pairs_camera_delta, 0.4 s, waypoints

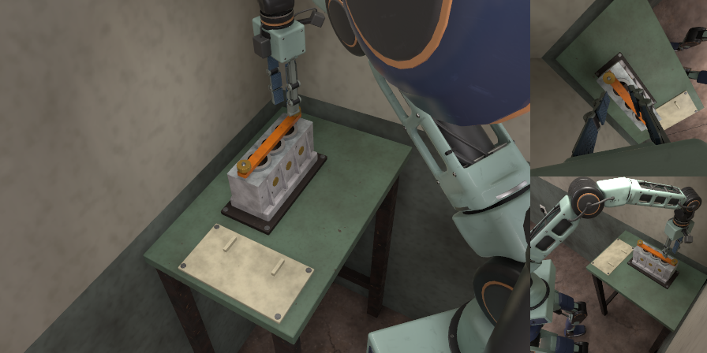R 43 -165 1053, 11 71 70, 56 54 -63, 44. Base. Camera 1643, -10 -70 -71

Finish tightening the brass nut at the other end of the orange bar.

position x=+21 y=+1 z=+41 rotation rx=-0.7 ry=-9.3 rz=-9.5 | base forward=+0 left=+0 turn_left=+0.0
